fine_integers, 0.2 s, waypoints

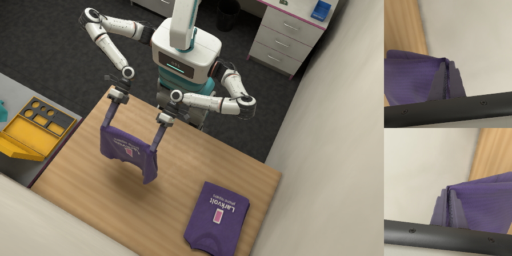R 584 -122 1202, 89 2 -46, -46 -2 -89, 6. L 577 129 1202, 89 2 -46, 45 1 89, 7. Base. Camera 941 413 2456, -39 -13 -91, -47 88 8
58408,-12187,120244,-15693,15220,-9370,636,57672,12851,120195,15331,15710,9641,655,0,0,0

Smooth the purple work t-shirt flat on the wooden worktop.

58914,-12245,120286,-15189,15020,-9771,697,58686,12829,120235,15080,15102,9795,638,0,6,1
